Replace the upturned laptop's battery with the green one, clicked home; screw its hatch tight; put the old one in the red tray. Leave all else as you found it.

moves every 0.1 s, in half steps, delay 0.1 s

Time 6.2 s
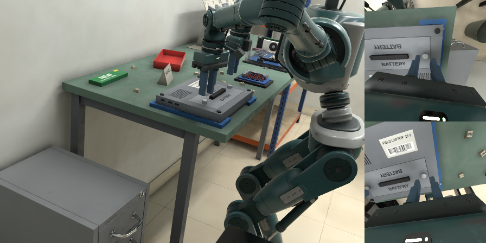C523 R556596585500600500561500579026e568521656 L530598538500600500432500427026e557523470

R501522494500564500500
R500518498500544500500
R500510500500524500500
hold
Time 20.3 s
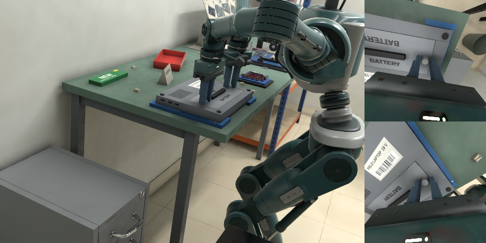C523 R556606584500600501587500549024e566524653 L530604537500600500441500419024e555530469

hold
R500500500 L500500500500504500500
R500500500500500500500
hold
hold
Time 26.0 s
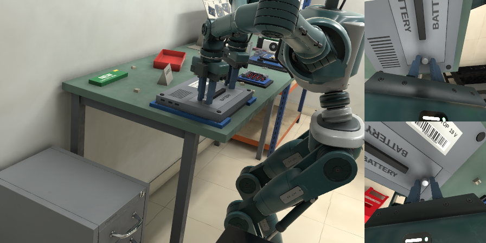C523 R556606584500600501477499597025e563532656 L530604537500600500561500421024e555527470

R500500500498620500500e507474491 L500500500502620500500
R500500498500620500500 L500500500502620500500
R500500500500620500500 L500500500502620500500
R500500500498620500500 L500500500500622500500
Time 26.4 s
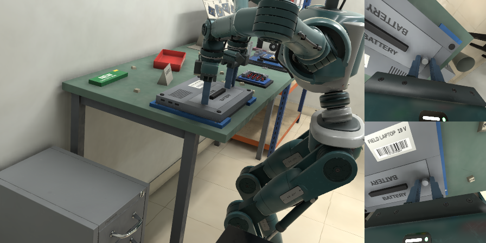C523 R556606584500600501559500581025e565527655 L530604537500600500479500402024e555530469

R500500500498612500500 L500500500500612500500
R500500500498574500500 L500500500500572500500
R502500500 L500500500500530500500
hold
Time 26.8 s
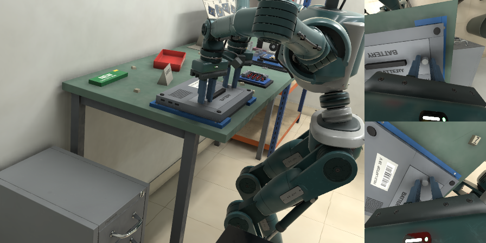C523 R556606584500600500596500529025e566523653 L530604537500600500425500434024e555530469

hold
R498500500502452500484 L500500500500450500484e500504498
R498500500502404500500 L500500500500402500500
R500500500502382500500 L500500500500380500500
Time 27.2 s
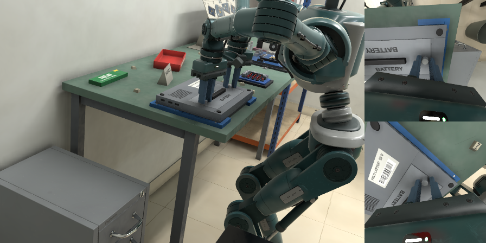C523 R556606584500600500587500549019e566523653 L530604537500600500441500420016e555530469

R500500500500380500500 L500500500498380500500
R500500500502380500500 L500500500498382500500e500492504
R500500500502380500500 L500500500498380500500
R500500500502382500500 L500500500498380500500
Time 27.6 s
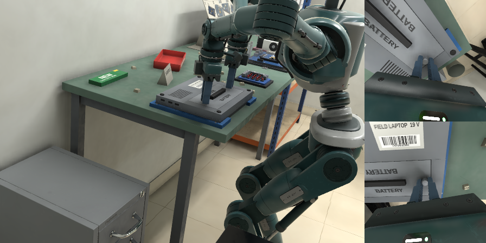C523 R556606584500600500520500598015e564529655 L530604538500600500522500402014e555528470

R500500502500380500500e497516506 L500500500498378500500
R500500502502380500500 L500500500498380500500
R500500500502380500500 L500500498500380500500e502496504
R500500500502380500500 L500500498498380498500
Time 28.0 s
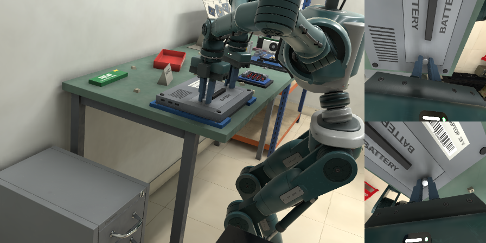C523 R556606584500600500438500579015e563533657 L530604538500600500588500453014e555526471

R500500500502380500500 L500500498498380498500
R500500502502380500500 L500500498498380500500
R500500502502380500500 L500500498498380500500e501488506
R500500502502380500500 L500500498498380498500
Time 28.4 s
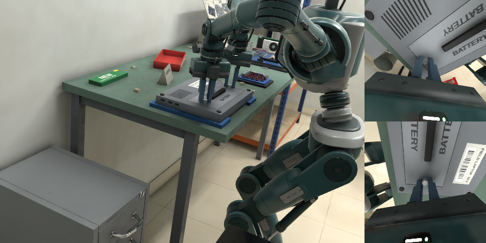C523 R556606584500600500400500505015e562537658 L530604538500600500593500536014e556523472

R500500502502378500500 L500500498498378498500
R500500502502380502500 L500500498498380498500
R500500502502380502500 L500500498498380500500e503482510
R500500502502380500500 L500500498496380500500
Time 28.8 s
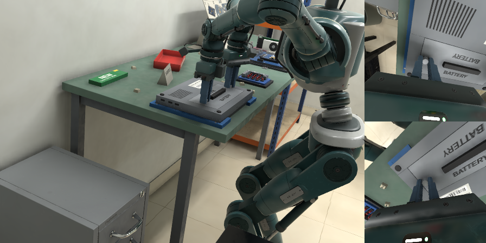C523 R556606584500600500431500427015e562541658 L530604538500600501533499594014e556520473

R500500502502380500500 L500500498498380498500
R500500502502380500500 L500500498498380498500
R500500502502380500500 L500500498498380498500e502476516
R500500502502382500500 L500500500496380498500
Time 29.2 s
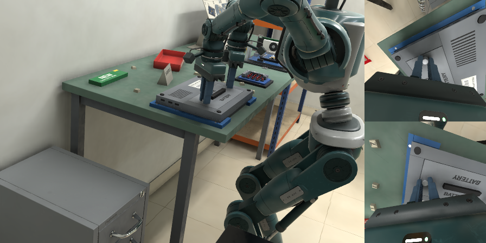C523 R556606584500600499511499401015e562544659 L530604538500600501449499586014e557516476

R500500502504380502500 L500500500496380500500e502474520
R500500502502380502500 L500500500498380500500
R500500502502388500500 L500500498498390500500
R500500502502426500500e500496500 L500500500498426500500
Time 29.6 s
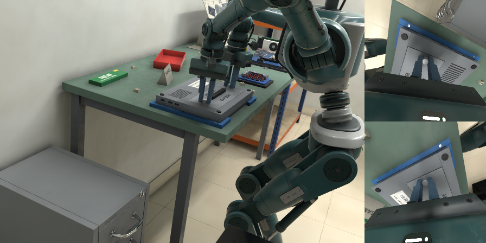C523 R556606584500600499582500442015e561546659 L530604538500600500402500519014e558511479

hold
hold
hold
R500500502502548500510 L500500500500548500510
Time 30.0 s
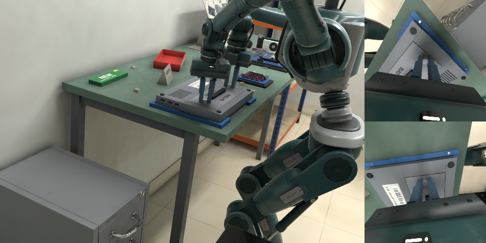C523 R556606584500600499593500462015e561546659 L530604538500600500400500497014e558507482

R500500502500596500500 L500500500502596500500
R500500502500620500500 L500500500502618500500
R500500500500620500500 L500500500500618500500
R500500498498620500500 L500500500500620500500e494530481
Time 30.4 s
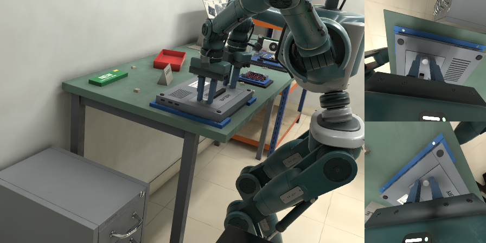C523 R556606584500600500541500409025e561544659 L530604537500600500425500566024e557513478

R500500498498620500500 L500500500502620500500
R500500500498622500500e502482498 L500500500502622500500
R500500500500620500500 L500500500502622500500
R500500500498620500500 L500500500502622502500
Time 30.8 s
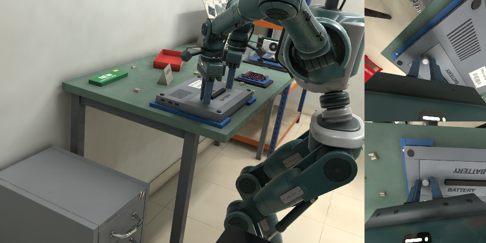C523 R556606584500600500468500405025e562543659 L530604537500600500490500599024e557517475

R500500500498622500500 L500500500502620502500e500524486
R500498500498622500500 L500500500500620500500
R500500500498622500500 L500500500500622500500
R500500500498618500500e503482494 L500500500502620500500
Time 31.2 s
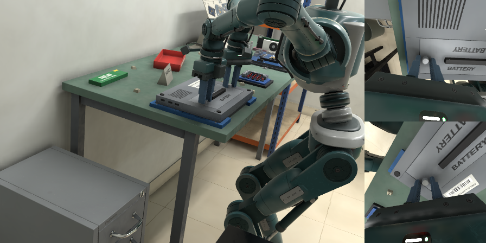C523 R556606584500600500407500463025e562540658 L530604537500600500569500572024e556521473

R500500500500618500500 L500500500502620500500
R500500498500620500500 L500500500502620500500e497520494
R500500500498620500500 L500500500502620500500
R500500500498620500500 L500500500502620500500
